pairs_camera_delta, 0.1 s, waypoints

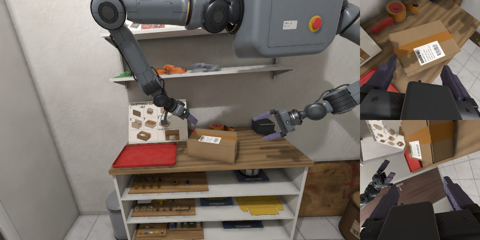R 373 39 786, -78 35 51, 47 87 12, 94. L 46 -5 896, 65 46 60, 56 25 -79, 94. Base. Camera 545, -7 -94 -34

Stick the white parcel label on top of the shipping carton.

done
